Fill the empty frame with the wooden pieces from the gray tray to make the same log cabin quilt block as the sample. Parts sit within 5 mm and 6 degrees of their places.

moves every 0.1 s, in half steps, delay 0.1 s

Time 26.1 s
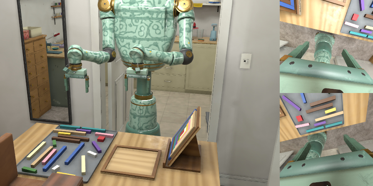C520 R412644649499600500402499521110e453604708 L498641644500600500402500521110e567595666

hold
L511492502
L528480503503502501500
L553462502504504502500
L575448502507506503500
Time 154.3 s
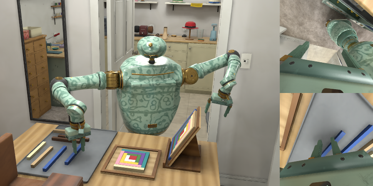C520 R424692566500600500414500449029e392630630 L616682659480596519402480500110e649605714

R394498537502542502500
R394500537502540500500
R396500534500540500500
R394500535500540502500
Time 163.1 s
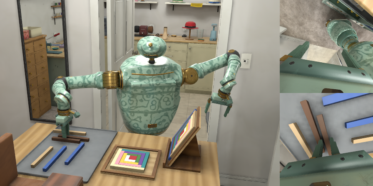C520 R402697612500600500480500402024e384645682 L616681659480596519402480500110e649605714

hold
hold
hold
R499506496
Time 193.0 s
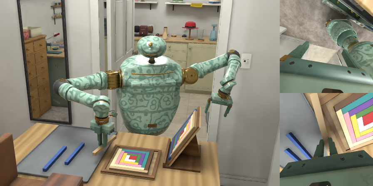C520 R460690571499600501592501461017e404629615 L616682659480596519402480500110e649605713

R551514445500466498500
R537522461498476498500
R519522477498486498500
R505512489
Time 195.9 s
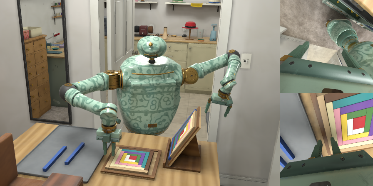C520 R464694563499600499598501480029e411632608 L616682659480596519402480500110e649605713

R392490525
R390496525502502500500
R393500527
R392502525500502500500
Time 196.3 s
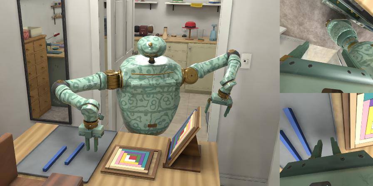C520 R439692569500600500598500478029e395632626 L616682659480596519402480500110e649605713

R394506525500502500500
R414518520
R443534514500502502500
R473540508
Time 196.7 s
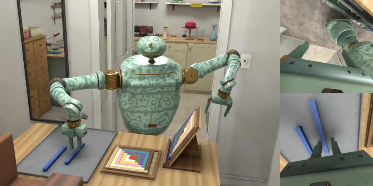C520 R421696573500600500597500477029e389633637 L616682659480596519402480500110e649605713

R490534503
R496522501
R500510500
hold
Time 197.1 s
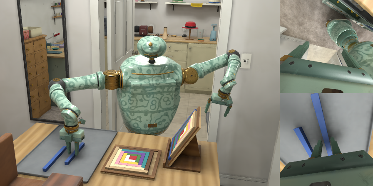C520 R420701573499600500597501477029e389634637 L616682659480596519402480500110e649605713

hold
hold
R500498500500500500481
hold
hold
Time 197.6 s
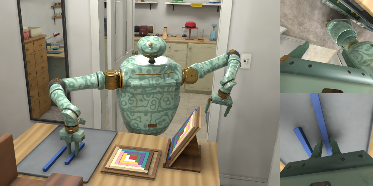C520 R420701573499600500597501477017e389634637 L616682659480596519402480500110e649605713

hold
R500488502500500500493
R500466502
R510450503500508500500
R527450506500524500500
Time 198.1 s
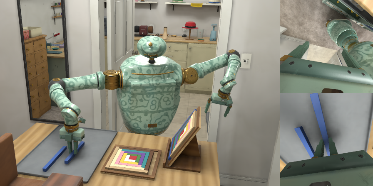C520 R420697573499600499597501476017e389633638 L616682659480596519402480500110e649605713

R548460512500534500500
R559478516502538500500
R565488515502540500500
R569494517500542500500e514488470
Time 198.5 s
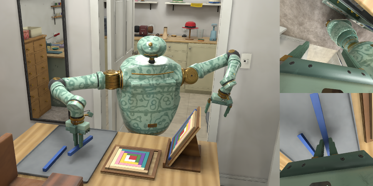C520 R430690576499600499588501453017e390633634 L616682659480596519402480500110e649605713

R569498517500540500500
R569498517500540498500
R569500517502540498500
R567498517500540500500
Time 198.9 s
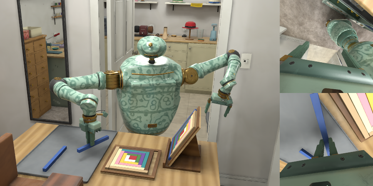C520 R445689579499600499571500430017e394631628 L616682659480596519402480500110e649605713

R569498517500540500500
R569498517500540498500
R569500517500542498500
R569500519500542500500
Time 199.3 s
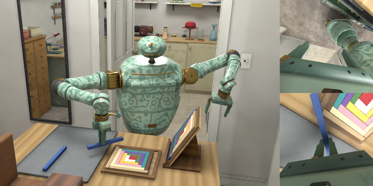C520 R459689582499600499548500412017e400629620 L616682659481596519402480500110e649605713

R569498517502540500500
R569498517502540498500
R567498517500540498500
R567500517500540500500
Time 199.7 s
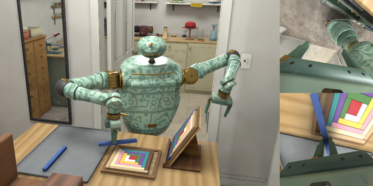C520 R474689585499600500520500402017e408627611 L616682659480596519402480500110e649605713

R569504517500540500500
R569508517500540500500
R561514516500536498500
R544522512500530498500
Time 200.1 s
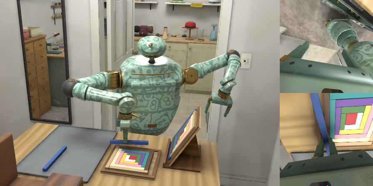C520 R488691589499600500492499400017e420624602 L616682659481596519402480500110e649605713

R525520509500520498500
R511510505
hold
hold
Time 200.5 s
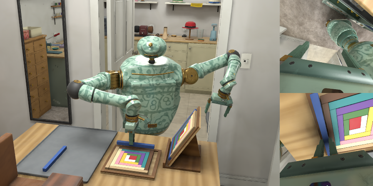C520 R493694590500600500480500402017e423625600 L616682659480596519402480500110e649605713

hold
R500506500e502496500
R502512500500498500500
R502516498
R500514498
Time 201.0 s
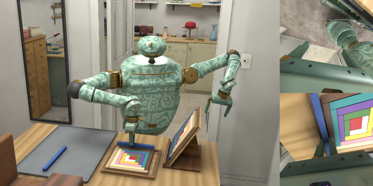C520 R493696590500600500481500402017e424626600 L616682659480596519402480500110e649605713

R500510498
R500506498
hold
R498502500
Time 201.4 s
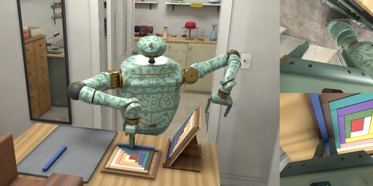C520 R493698589500600500481500402017e424627600 L616682659480596519402480500110e649605713

R498504500
R498506502
R500504502
hold
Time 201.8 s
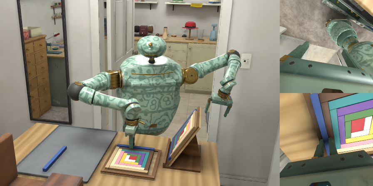C520 R493699589500600500481500402017e424627600 L616682659480596519402480500110e649605713

hold
hold
R500500500500500500512
hold
hold
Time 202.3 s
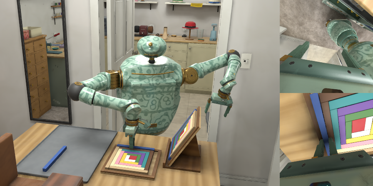C520 R493699589500600500481500402029e424627600 L616682659480596519402480500110e649605713

hold
R496488501500498500500
R490470497500492500500
R470462490500484500500
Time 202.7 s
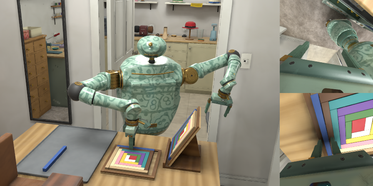C520 R493699589500600500481500402029e423627600 L616682659480596519402480500110e649605713

R443468480500472500500
R421480470500464500500
R411490468500460500500
R411498468500460500500
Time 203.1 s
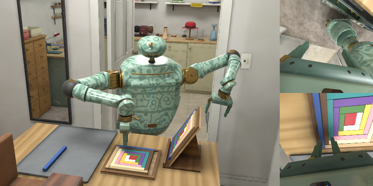C520 R480692584500600500503500400029e411627609 L616682659480596519402480500110e649605713

R413500468498460502500
R413500468498462502500
R413500468500462502500
R411500468500460500500
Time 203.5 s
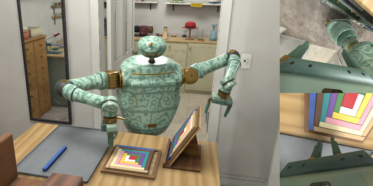C520 R462692578500600499531500405029e401630618 L616682659480596519402480500110e649605713

R413500468500460500500
R413498468498462502500
R413500468498462502500
R413498468498460500500
